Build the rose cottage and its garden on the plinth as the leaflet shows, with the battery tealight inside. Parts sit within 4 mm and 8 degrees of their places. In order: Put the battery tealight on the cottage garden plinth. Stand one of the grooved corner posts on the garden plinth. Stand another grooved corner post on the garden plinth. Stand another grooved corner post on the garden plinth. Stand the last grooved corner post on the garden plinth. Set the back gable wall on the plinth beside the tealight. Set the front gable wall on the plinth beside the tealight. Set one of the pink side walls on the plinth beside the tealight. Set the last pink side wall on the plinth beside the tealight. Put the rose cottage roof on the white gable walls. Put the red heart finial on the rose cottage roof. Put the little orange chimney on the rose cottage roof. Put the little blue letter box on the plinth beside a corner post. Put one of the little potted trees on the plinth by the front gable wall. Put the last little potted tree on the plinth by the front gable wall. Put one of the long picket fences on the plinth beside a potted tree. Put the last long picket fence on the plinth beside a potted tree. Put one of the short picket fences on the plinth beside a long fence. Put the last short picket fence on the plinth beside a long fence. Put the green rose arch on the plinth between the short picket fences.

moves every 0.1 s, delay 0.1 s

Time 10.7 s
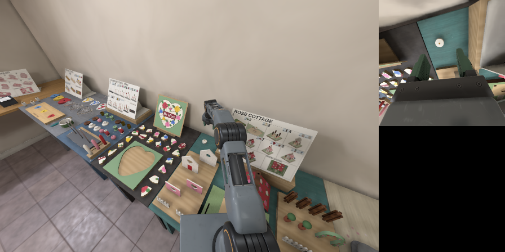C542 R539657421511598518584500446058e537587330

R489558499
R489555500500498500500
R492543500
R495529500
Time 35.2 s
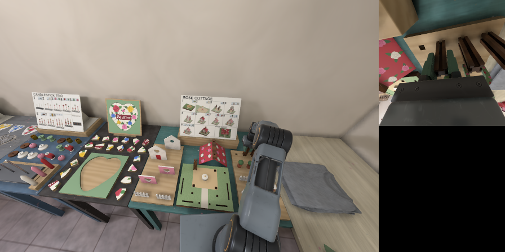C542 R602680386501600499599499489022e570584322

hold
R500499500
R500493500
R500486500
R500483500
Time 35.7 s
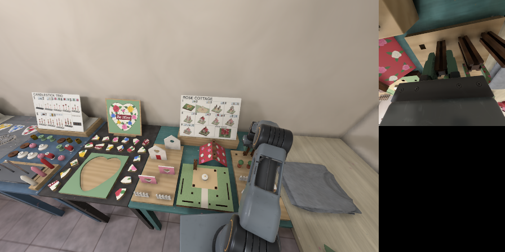C542 R602678386501600500599499489022e570584322

R500484500
R500490500
hold
hold
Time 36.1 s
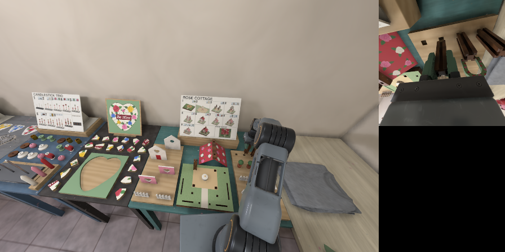C542 R602673386501600500599499489022e569581320

hold
R491498495
R480496489
R465494482
R456493476
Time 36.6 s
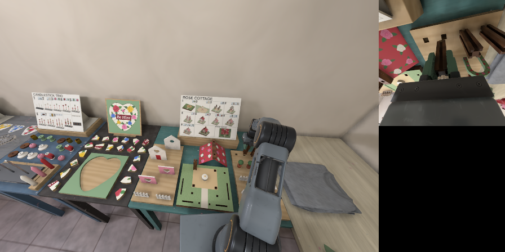C542 R598673384501600500599499489022e567577319

R449491472
R447490471
R446491471
R446491471
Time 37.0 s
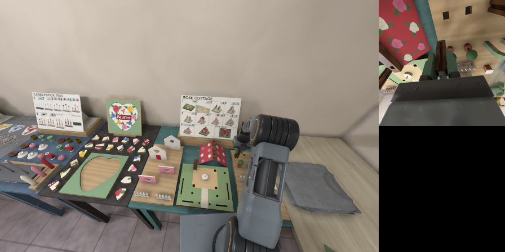C542 R578669373501600500599499489022e557565312

R446491471
R447492471
R451499473
R457508476
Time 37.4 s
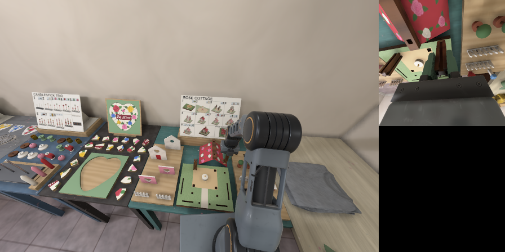C542 R555666361501600500599499489022e546556302

R472516485
R488519494
R498513499
R500505500
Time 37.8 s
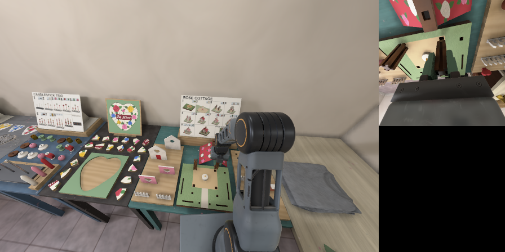C542 R543671355501600500599499489022e541555302

hold
hold
hold
R500501500
R500503500501501500500
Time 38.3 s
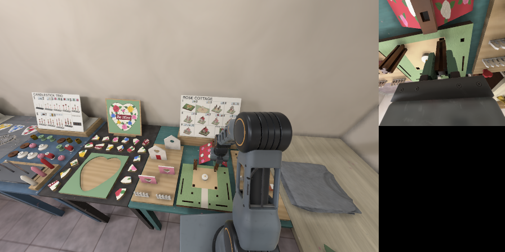C542 R543672355501600500599499489022e541556303

R500505500
R500506500
R500506500
R501506500
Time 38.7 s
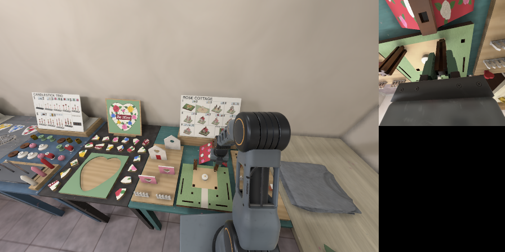C542 R543674355501600501599500488022e541556304

R501506500
R500506500
R500506500
R500505500
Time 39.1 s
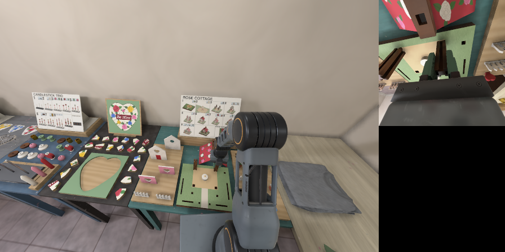C542 R543677354500600500599500488022e541557305

R500504500
hold
hold
R500500500
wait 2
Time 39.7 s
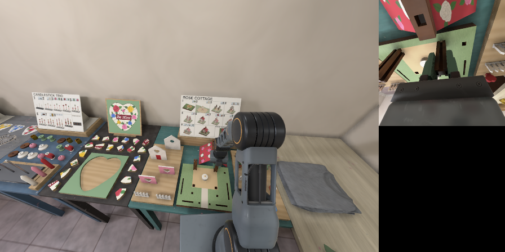C542 R543678354501600501599499488022e541558306

hold
R500500500500500500513
hold
hold
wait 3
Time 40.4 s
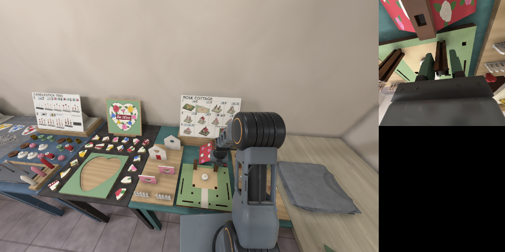C542 R543678354501600501599499488035e541558306

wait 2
R500491500
R500480500500500500507
R503468501
R508464504
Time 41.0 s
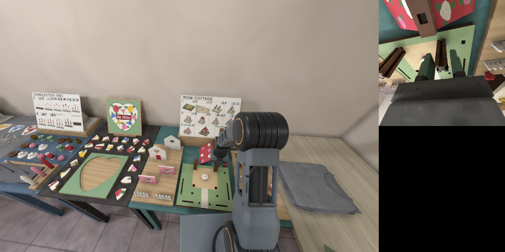C542 R543674354501600501599499488035e541556303

R526475511
R544492518
R554502523
R555504523
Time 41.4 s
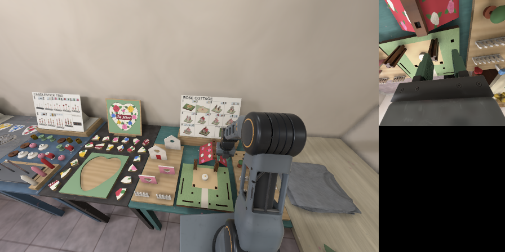C542 R553664359501600501599500488042e546554300

R554503522
R555504523
R555504524
R555504523
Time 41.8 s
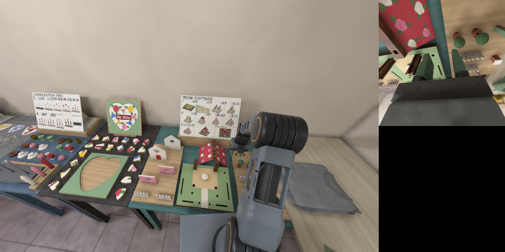C542 R576665368500600500599500488042e556560307

R555503523
R555504522
R552504522
R547503520
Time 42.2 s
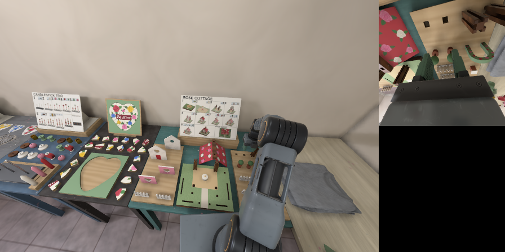C542 R599666377500600500599500488042e567570313

R537502516
R525502510
R512502505
R504501502
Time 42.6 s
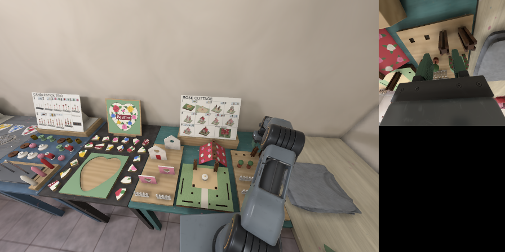C542 R614667383500600500599500488042e575581318

hold
hold
hold
R499507501
R499516502499499500500
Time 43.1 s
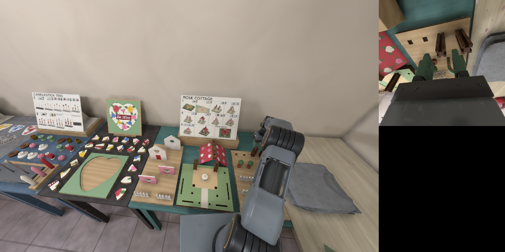C542 R616668384501600500599499488042e575582318

R500522502
R500524501500500500472
R500521500
R500517499500500500500
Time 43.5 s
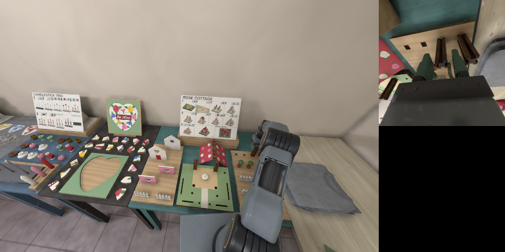C542 R615677385501600499599499488042e576587320

R500510500
hold
hold
hold
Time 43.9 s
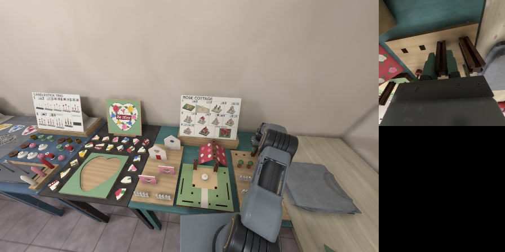C542 R615680384501600499599499489022e577589321

hold
R500498500
R500492500
R500486500
R500483500
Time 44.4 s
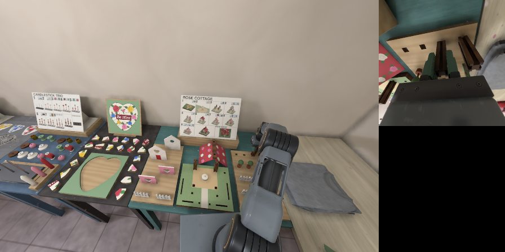C542 R615678385501600500599499489022e577588321

R500485500
R500490500
hold
hold
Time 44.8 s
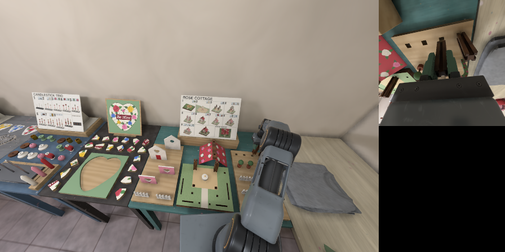C542 R615673385501600500599499489022e576585320

hold
R499490500
R496478498
R486466493
R475463487
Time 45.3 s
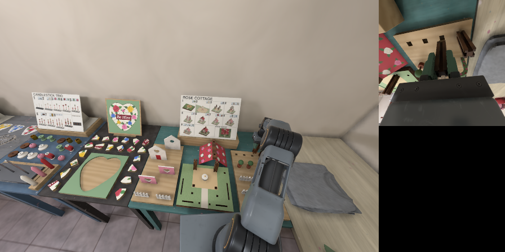C542 R615669384501600500599499489022e575583319

R462469481
R453479476
R448486473
R446488473
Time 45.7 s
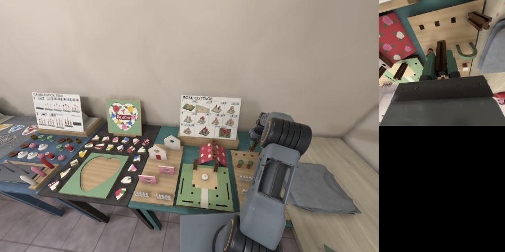C542 R601657377501600500599499489022e566567310

R446489473
R446490473
R446490473
R446489473
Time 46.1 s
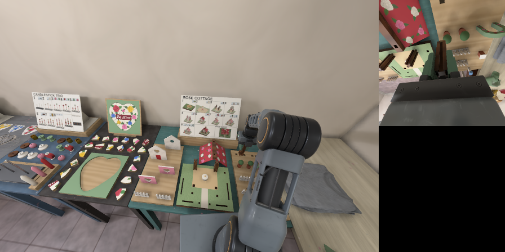C542 R578652366501600500599499489022e554555300

R447489473
R447489473
R446490473
R446490473
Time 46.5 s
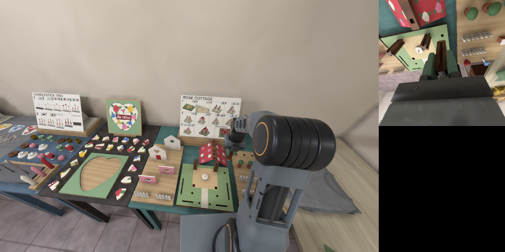C542 R556647355501600500599499489022e545548287

R446489472
R446489473
R446490473
R447492473
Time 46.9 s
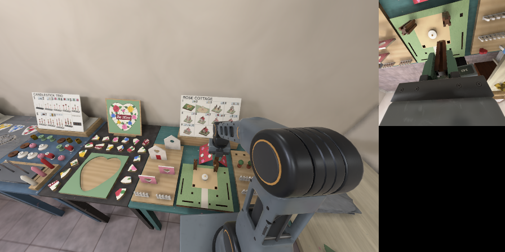C542 R534643344501600500599499489022e539544275

R449502474
R453516476
R466536484
R481550491
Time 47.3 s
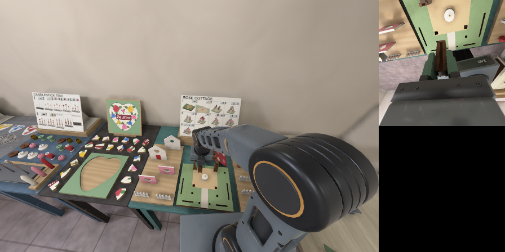C542 R513644334501600500599499489022e537543270

R492556496
R497553499
R500542499
R501528500
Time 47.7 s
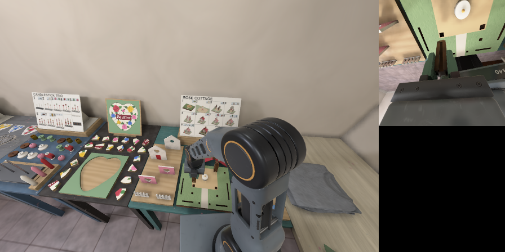C542 R508665331501600500599499489022e529548285

R501514500
hold
hold
hold
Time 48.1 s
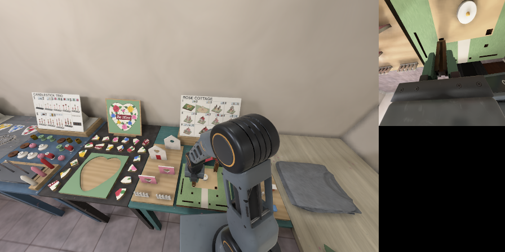C542 R508673331500600500599499489022e526551290

hold
R499501500
R499503500
R500505500501500500500
R500506500
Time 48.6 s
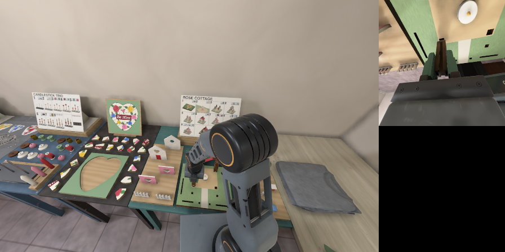C542 R508673331500600500599500489022e526551291

R500506500
R500506500
R500506500
R500506500
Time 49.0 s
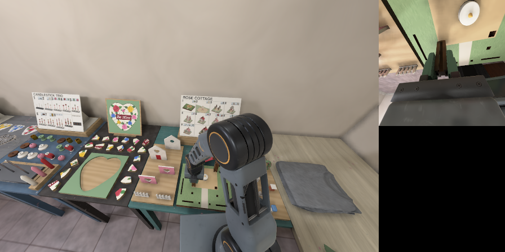C542 R508676331500600501599500489022e525552293

R500506500
R500505500
hold
hold
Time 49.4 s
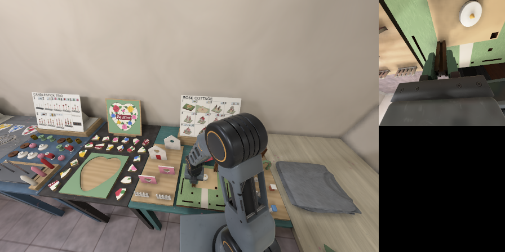C542 R507678331500600501599500489022e524553295

R500500500
hold
hold
hold
R500500500500500500513
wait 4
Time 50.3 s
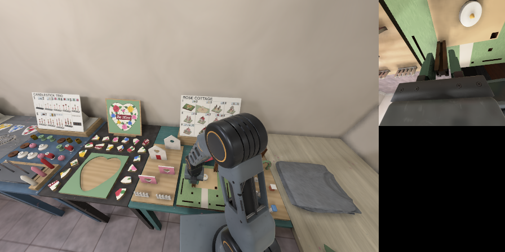C542 R507678331500600501599500489034e524553295

hold
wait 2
R500490500
R501479500500500500507
R504467501
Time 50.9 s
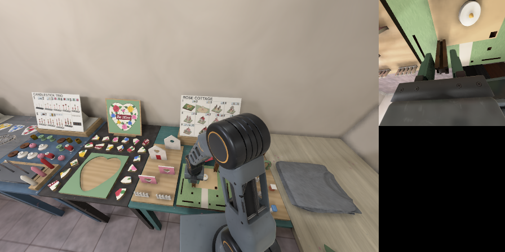C542 R507675331500600501599500489035e524552293

R511463504
R528475512
R545492520
R555502525
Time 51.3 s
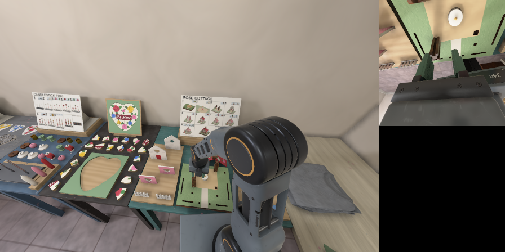C542 R516664334500600501599500489042e531547284

R557503525
R557502524
R557502524
R557503524
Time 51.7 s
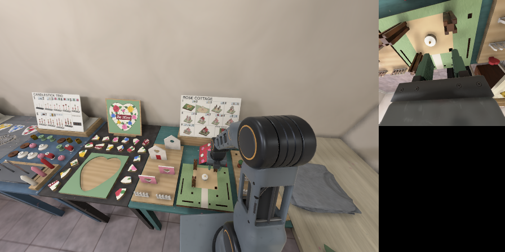C542 R539664344500600500599500489042e539549289

R557503524
R557503525
R557503525
R557503525500501500500
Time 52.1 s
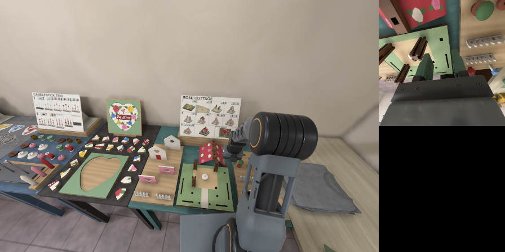C542 R562665354500600500599500489042e548552297

R557503524
R557503524
R557503525500500499500
R557503525
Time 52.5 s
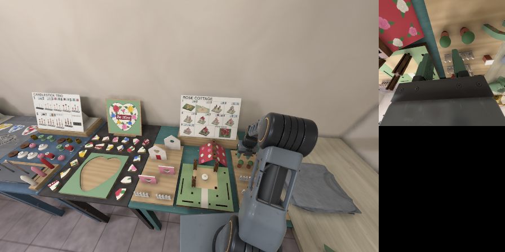C542 R585666364499600500599501488042e559559304

R557503525
R557503524
R557503524
R555503523
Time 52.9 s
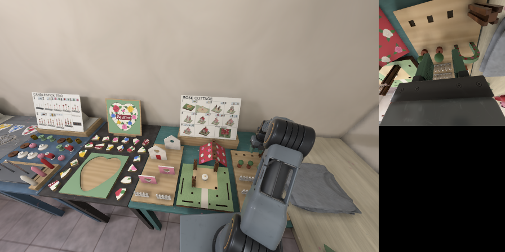C542 R609667374500600500599500488042e570570311

R550503522
R539503517
R526502511
R513501506
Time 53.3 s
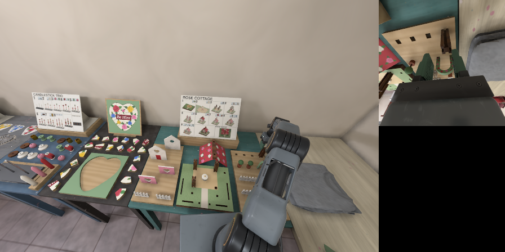C542 R627667381500600500599500488042e580586317

hold
R501501501
hold
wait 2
R500507501
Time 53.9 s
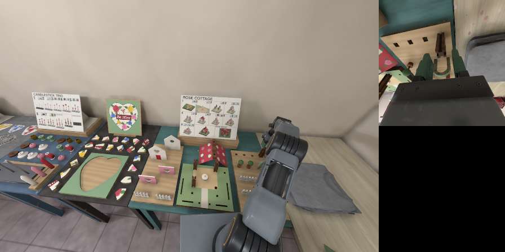C542 R630668382500600500599500488042e582589318

R499515501
R499522501
R500524501500499499472
R500521500
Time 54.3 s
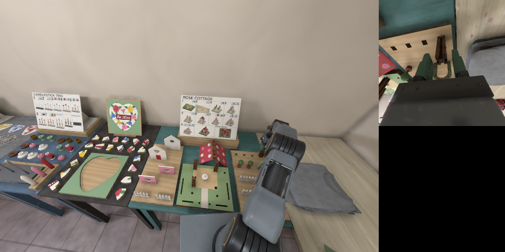C542 R629674383500600500599500488042e583592319

R500517500500500500500
R500509500
hold
R500500500
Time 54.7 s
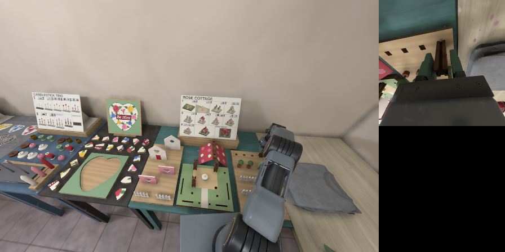C542 R629680383500600500599499488030e584596320

hold
hold
R500499500
R500493500
R500486500500500500490
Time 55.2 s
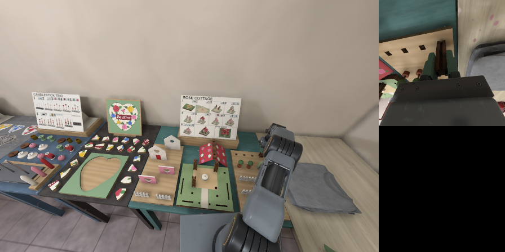C542 R629680383501600500599499488022e584596320

R500482500
R500485500
R500491500
R500497500
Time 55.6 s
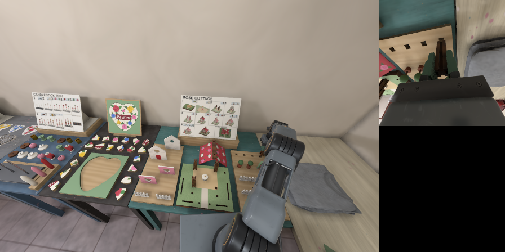C542 R629674383501600500599499488022e583592319

hold
hold
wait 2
R500488500
R500474500
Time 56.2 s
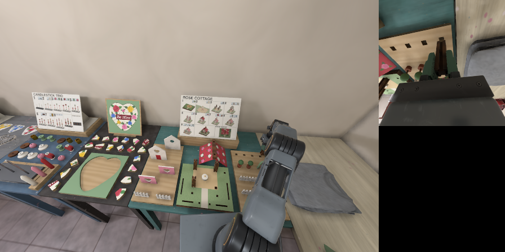C542 R629673383501600500599499488022e583592319

R498457498
R492450495
R478453487
R463466477
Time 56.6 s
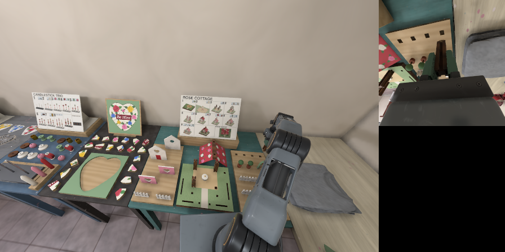C542 R628658382501600500599499488022e580584316

R453486470
R448503467
R446513466
R446514466
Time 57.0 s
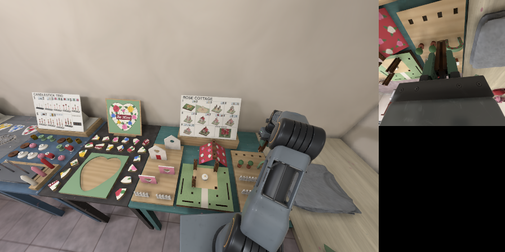C542 R611650371501600500599499488022e569565306

R446514466
R446514466
R446514466
R447513466
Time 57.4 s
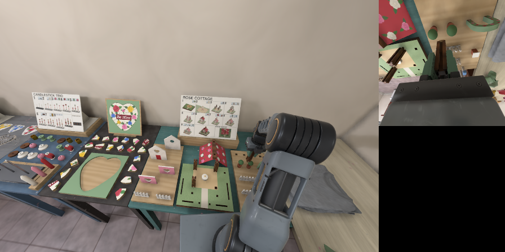C542 R588656357501600500599499489022e558554297

R447513467
R446514467
R446514466
R447514466
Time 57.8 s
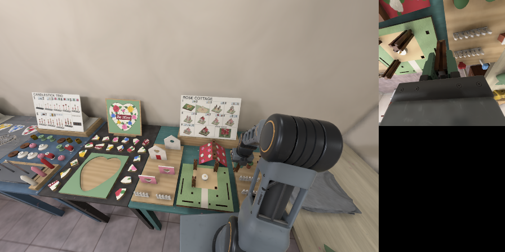C542 R563663341501600500599499489022e547548287

R449513468
R453514471
R467516479
R482517488
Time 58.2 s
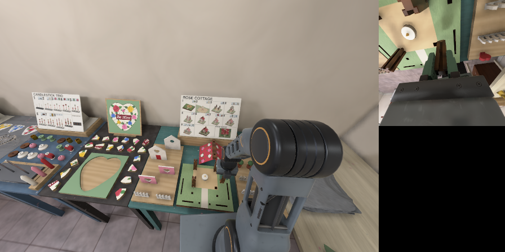C542 R545667330501600500599499489022e542546284

R493512496
hold
hold
hold
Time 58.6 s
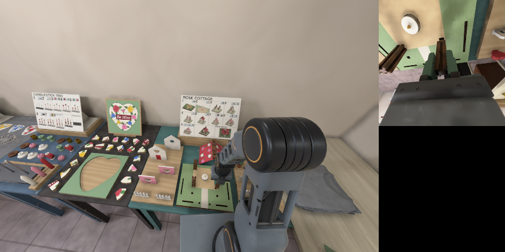C542 R540672327500600500599500489022e540548287

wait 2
R500501500
R500503501
R500505501
R500505501501500500500
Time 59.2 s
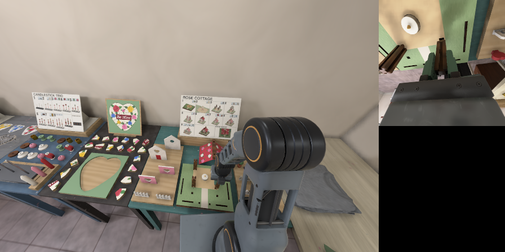C542 R540673327500600500599500489022e540548288

R500506500
R500506500
R500506500
R501505501
